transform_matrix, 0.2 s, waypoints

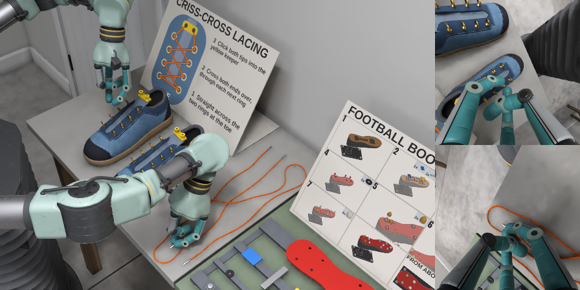R 552 -252 18, -37 -19 -91, 80 42 -42, 7, tips 0 24 111, 5 1 145, -5 1 145. L 464 111 159, -21 -32 -92, -83 -45 34, 21, tips 0 -28 101, 12 -7 147, -12 -7 147. Base. Camera 461 -954 1000, 18 69 -70, 97 -26 0
right matrix: -0.464 0.804 -0.373 0.552 0.886 0.423 -0.191 -0.252 0.004 -0.419 -0.908 0.018; gripper: 0.007; thumb: 0.000 0.024 0.111; index: 0.005 0.001 0.145; middle: -0.005 0.001 0.145
left matrix: 0.522 -0.827 -0.207 0.464 -0.835 -0.446 -0.322 0.111 0.174 0.341 -0.924 0.159; gripper: 0.021; thumb: 0.000 -0.028 0.101; index: 0.012 -0.007 0.147; middle: -0.012 -0.007 0.147
base: 0.000 0.000 0.000

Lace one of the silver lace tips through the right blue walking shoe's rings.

right matrix: -0.554 0.753 -0.356 0.544 0.831 0.530 -0.171 -0.251 0.060 -0.390 -0.919 0.036; gripper: 0.000; index: -0.002 -0.001 0.142; middle: 0.001 -0.001 0.142
left matrix: 0.522 -0.828 -0.207 0.465 -0.835 -0.446 -0.322 0.109 0.174 0.341 -0.924 0.161; thumb: 0.000 -0.029 0.103; index: 0.013 -0.007 0.147
